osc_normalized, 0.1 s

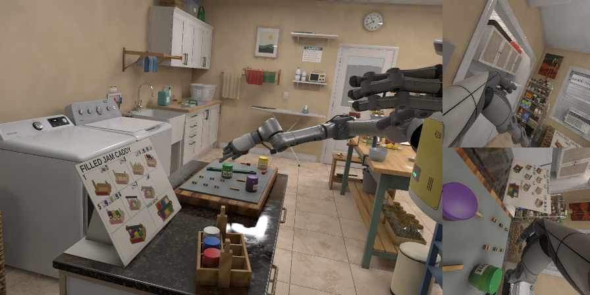R 756 -397 1082, 58 -41 -71, 57 82 0, 39, tips 12 13 134, 16 89 136, 7 47 80, -11 44 71. L 390 469 1435, 86 -37 -34, -49 -78 -40, 104, tips 9 10 133, 25 -112 135, 6 -113 135, -11 -113 131. Base. Camera 498 975 1465, 20 -95 -23, -97 -23 9

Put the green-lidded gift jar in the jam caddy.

[0.014, -0.092, -0.026, -0.001, 0.003, 0.017, 0.23, 0.000, 0.000, 0.000, 0.000, 0.000, 0.000, 0.000, 0.000, 0.000, 0.000, 0.000, 0.000, 0.000, 0.000, 0.000, 0.000, 0.000, 0.000, -1.00, 0.000, 0.000, 0.000, 0.000, 0.000, 0.000, 0.000, 0.000, 0.000, 0.000, 0.000, 0.000, 0.000, 0.000, 0.000]
